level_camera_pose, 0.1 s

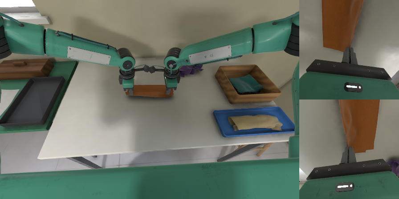R 99 521 444, -1 100 0, -6 0 100, 2. L -100 519 440, 1 100 0, 6 0 -100, 2. Head -3 53. Camera 572, 0 80 60, 100 0 0
R525630361499600500494500600002 L475630360501600500506500400002 E500500

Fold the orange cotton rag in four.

R525634355499600500494500600000 L475634354501600500506500400004
